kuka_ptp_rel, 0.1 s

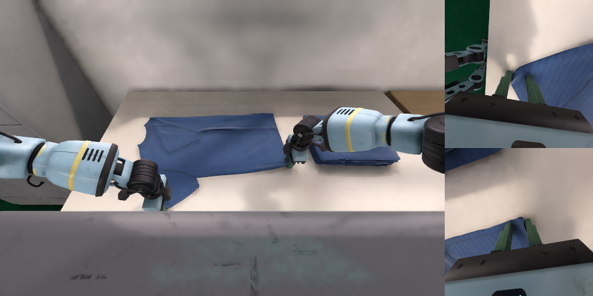R joints 89 36 -120 76 -89 54 132, 496 -285 814, 1 0 -100, -100 1 -1, 28. L joints 89 43 -125 116 -118 57 -5, 314 211 814, 0 0 -100, 100 2 0, 32. Torso joints 515. Base. Head 0 52. Camera 89 0 1433, 62 0 -79, 0 -100 0

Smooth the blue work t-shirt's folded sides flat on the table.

R: PTP_REL {A1 -0.04, A2 -0.05, A3 0.03, A4 -0.12, A5 0.09, A6 0.04, A7 -0.09}
R: GRIP(31.1)
L: PTP_REL {A1 0.08, A2 0.06, A3 0.01, A4 0.00, A5 0.11, A6 0.01, A7 -0.12}
